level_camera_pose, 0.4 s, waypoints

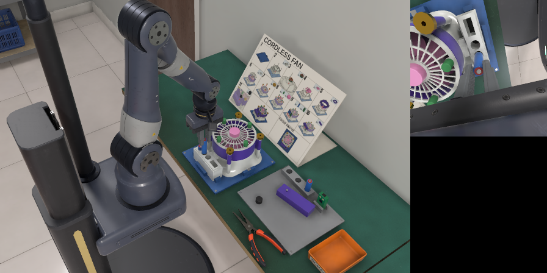R 4 1007 965, 0 100 0, -84 0 -54, 17. Base. Camera 1128, 0 72 70, 100 -1 0
R501752491500600500416500446017 B500500500

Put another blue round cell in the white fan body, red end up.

R501759491500600500416500446000
